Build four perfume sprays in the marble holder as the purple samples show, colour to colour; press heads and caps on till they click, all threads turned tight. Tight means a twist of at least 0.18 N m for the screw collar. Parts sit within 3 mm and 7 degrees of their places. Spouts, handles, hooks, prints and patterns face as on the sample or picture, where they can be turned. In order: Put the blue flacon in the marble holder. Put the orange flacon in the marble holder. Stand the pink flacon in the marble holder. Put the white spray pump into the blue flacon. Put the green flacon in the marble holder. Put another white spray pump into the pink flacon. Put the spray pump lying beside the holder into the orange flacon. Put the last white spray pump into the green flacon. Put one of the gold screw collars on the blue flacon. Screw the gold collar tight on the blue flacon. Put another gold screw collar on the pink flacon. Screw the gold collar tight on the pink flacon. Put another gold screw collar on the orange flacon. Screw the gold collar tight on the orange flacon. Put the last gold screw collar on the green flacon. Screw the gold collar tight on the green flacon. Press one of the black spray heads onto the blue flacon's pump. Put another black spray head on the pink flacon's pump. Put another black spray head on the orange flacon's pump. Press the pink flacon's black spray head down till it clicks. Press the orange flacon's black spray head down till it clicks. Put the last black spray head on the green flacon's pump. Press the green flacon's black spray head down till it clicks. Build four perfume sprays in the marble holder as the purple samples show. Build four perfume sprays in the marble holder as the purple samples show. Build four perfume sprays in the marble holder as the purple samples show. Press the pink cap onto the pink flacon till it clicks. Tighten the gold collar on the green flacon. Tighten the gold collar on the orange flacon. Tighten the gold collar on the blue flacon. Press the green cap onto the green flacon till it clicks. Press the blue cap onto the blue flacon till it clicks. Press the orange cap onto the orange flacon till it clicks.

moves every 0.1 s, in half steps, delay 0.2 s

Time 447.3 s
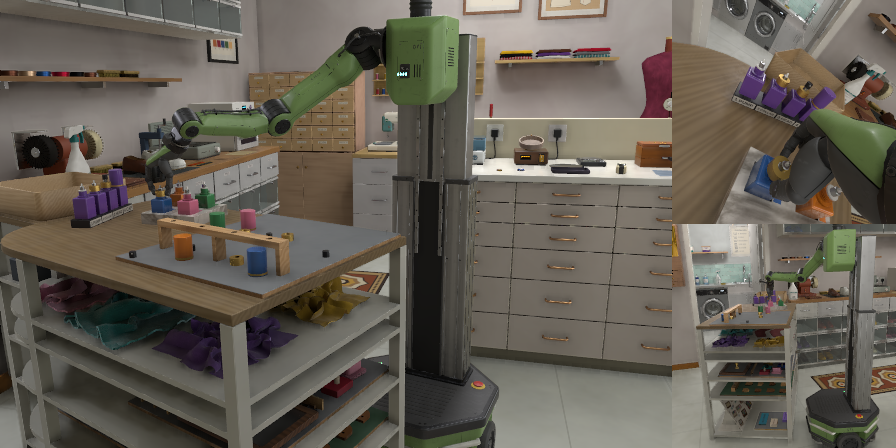C514 R371571659500600500411500545019t512524625i519571625m506545570r490541563e453522693

Rt503511500i499490499
Rt510514499i493487497
Rt511513498i492487496
Rt511507500i493490497
Rt511507499
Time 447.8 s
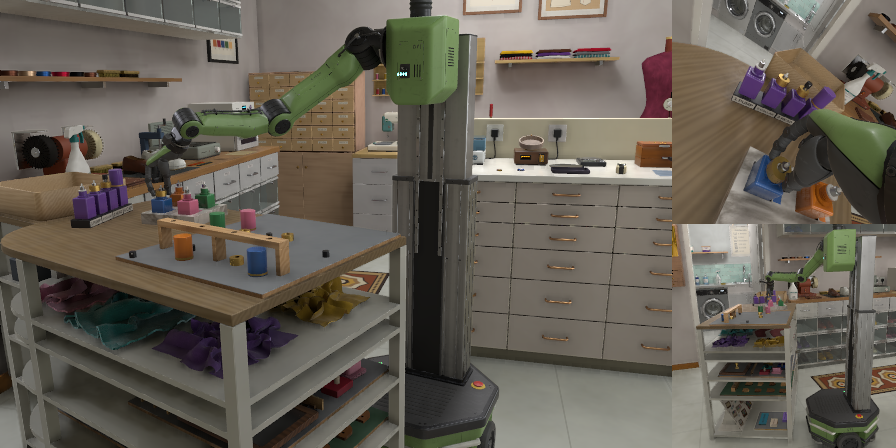C514 R371572659500600500411500545002t500535625i531560626m506545570r490541563e453522694

Ri494490496
Rt512507499i494490496
Rt512508498i493490495
Rt512508498
Rt512508498i494489496
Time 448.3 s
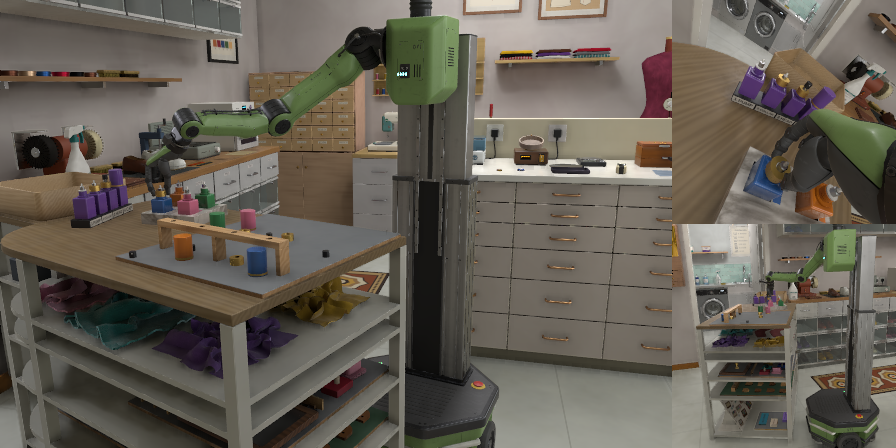C514 R371572659500600500411500545004t503535625i528562626m506545570r490541563e453522694

Ri496489497
Rt508509498i497490497
Rt499494500i501505500
Rt497491500i503508500
Rt496492500i504507500
